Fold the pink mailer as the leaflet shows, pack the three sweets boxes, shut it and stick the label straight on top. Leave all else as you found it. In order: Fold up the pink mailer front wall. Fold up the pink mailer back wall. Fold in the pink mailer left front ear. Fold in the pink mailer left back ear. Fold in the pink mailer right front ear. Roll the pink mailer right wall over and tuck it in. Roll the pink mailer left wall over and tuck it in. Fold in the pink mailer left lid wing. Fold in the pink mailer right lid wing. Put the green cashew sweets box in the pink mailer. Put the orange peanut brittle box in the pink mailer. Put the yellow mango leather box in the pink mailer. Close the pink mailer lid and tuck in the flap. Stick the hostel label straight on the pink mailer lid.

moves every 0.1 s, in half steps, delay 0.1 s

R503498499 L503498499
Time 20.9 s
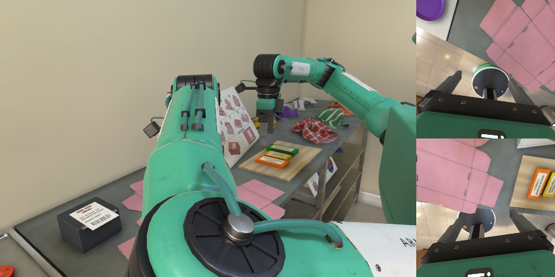C520 R542575457500600499536501593110e608535522 L493578374500600500537500593110e499537281

B500504496
R501498498 L501498498 B501513485
B502525470
B503537456
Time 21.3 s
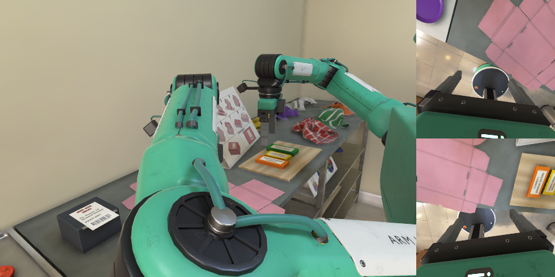C520 R543575457500600499538501593110e610535520 L492578375500600499538501592110e496537282

B504547445
B505554436
B506559430
B506560428
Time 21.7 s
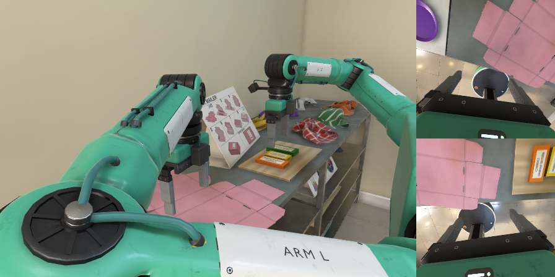C520 R550575451500600499554501584110e625535504 L485578379500600500555500584110e475537286

B506559430
B506555435
B505549443
B503539454
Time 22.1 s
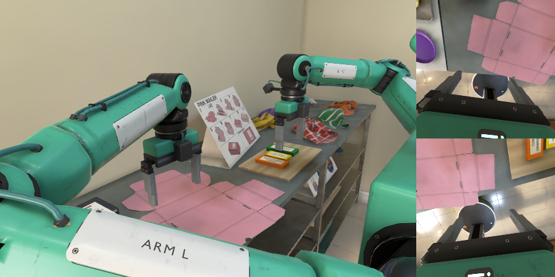C520 R557575443500600499570501571110e642535479 L478578386500600500571500571110e449537298

B502527467
B501515482
hold
hold
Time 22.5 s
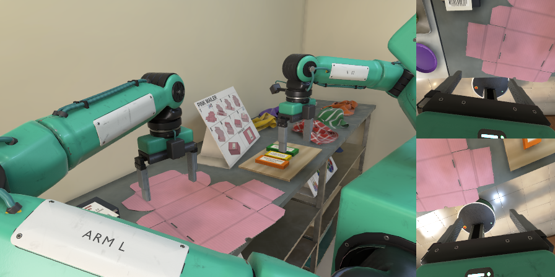C520 R559575439500600499576501565110e648535466 L476578389500600500576500564110e438537305

hold
hold
hold
hold
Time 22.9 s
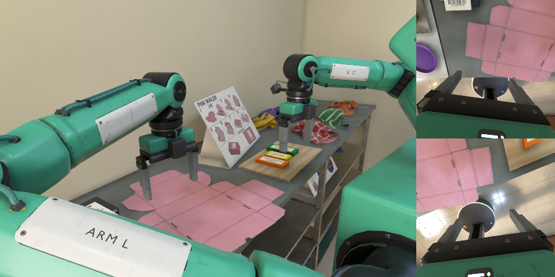C520 R559575440500600499576501565110e648535466 L476578390500600500576500565110e438537305

hold
hold
R490518490500522500495 L506528522500500500494
R479538481501546503490 L511558548500500500488
R475548479501554503500 L514572559
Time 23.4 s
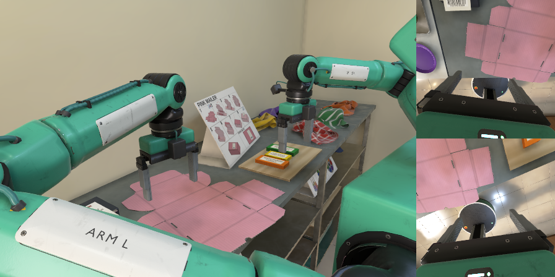C520 R559575439500600499577501564110e647535466 L476579390500600500576500565110e438538307

R477546480501554503495e475498504 L513568558499500502494
R476544477501556503500e471494502 L514566556
R476544477501556503495e470498504 L515568555502500501494
R476546477501554503500e466504506 L514570556
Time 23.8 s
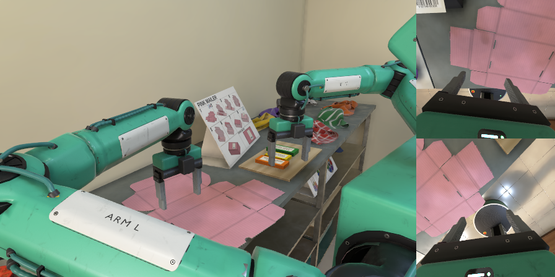C520 R553587435498600500597502523095e641534467 L479596404499600499576502565092e439543321

R475546479500554504495e466500503 L511568557500500500494
R475546476500554504500 L514568556
R476544477501554503495 L514562552
R476544477501554503500 L507538532502500501500e513516533
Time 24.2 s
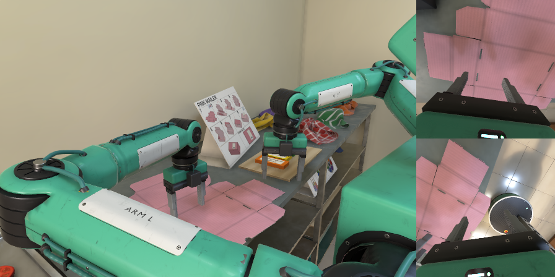C520 R547598430497600501598503481085e633534468 L482611417499600498576502564080e442551334

R476544477501554503495 L501512510
R476544477501554503500
R476544477500554504495e454504499
R475546479500554504500
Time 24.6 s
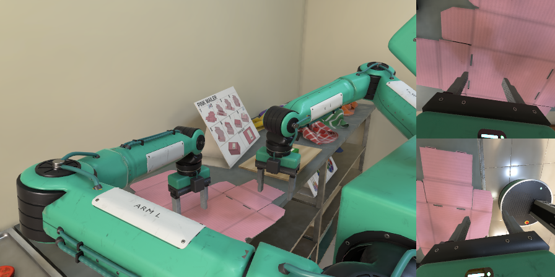C520 R542607426497600503585504448075e624535468 L483616422499600499576502564080e444552338

R477542480501552503500
R486526488501532503500
hold
R502498497500502500500
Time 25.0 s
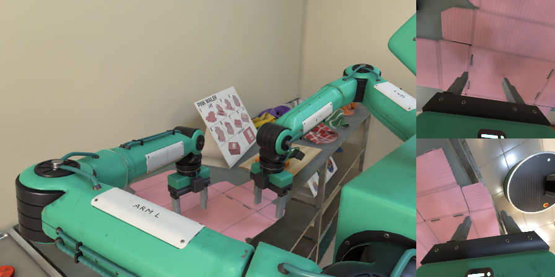C520 R537616422496600505558506419070e615536468 L483616421499600499576502564080e444552337

hold
R501498498
hold
hold
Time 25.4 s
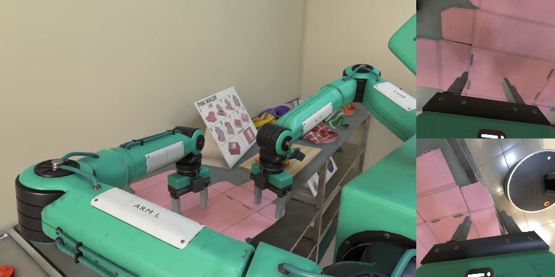C520 R537616422496600504558506419070e615536468 L483616421499600499576502564080e444552337

L502498497
R502496497 L502496497
hold
hold
hold
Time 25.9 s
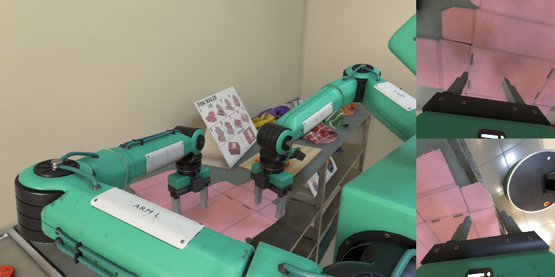C520 R537616422496600505558506419070e615536468 L483616421499600499576502564080e444552337

R497512498506494513500 L497520501
R493522496513490526500 L494540503
R496524495516488532500 L496542502
R496520495516486532500e523518509 L500530500
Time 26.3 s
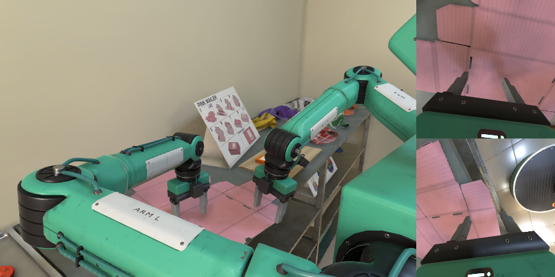C520 R537619422487599509560515421070e616538468 L482621422499600499576502564080e444555338

R495516497515484530500e521518508 L501522498
R493512500515484527500e519520507 L501520498
R492506507511486520500 L501526498
R491500508508490514500 L501532498
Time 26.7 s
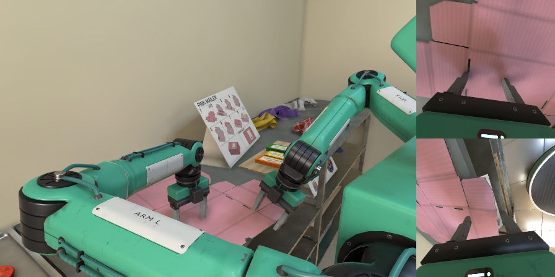C520 R535623422462591518563539433070e621541470 L482625422499600500576501564079e444557338

R491492508503494506500 L499534497
R491488508
R493482508
R493478508
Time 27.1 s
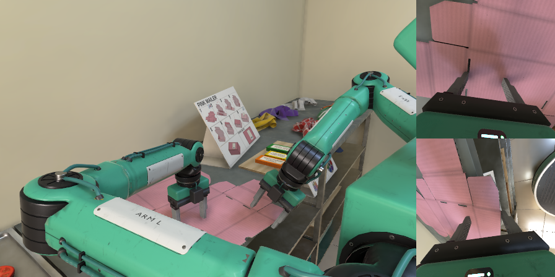C520 R534622423458589518564543436072e624543470 L482625422499600500576501564079e444558338

R492474509
R491472511501500503500
R489468515497500505500
R488466516496502507500 L501534498497500501500
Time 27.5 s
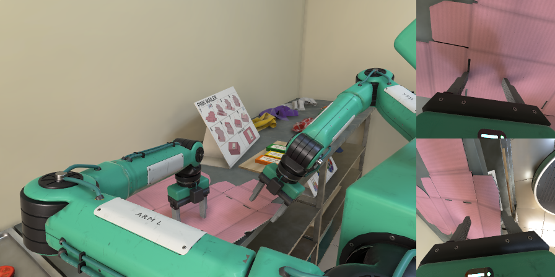C520 R533616424457589517564543436072e626540470 L482625422499600500576501565079e444558338

R485466519494502506500e525486496
R482470520491500504500
R478472526488500505500 L500534496
R475478532486500504500
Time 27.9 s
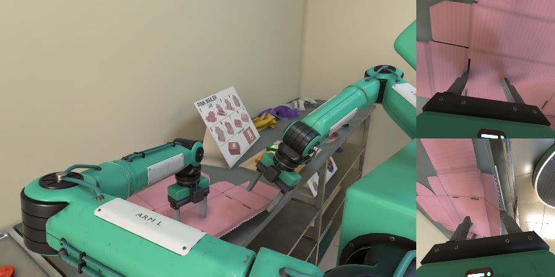C520 R531610427455588511562540433072e631538469 L482625422499600500576501565079e444558338

R468486535488502497500
R465494537490502494500
R462502538491500492500
R464508539491500492500
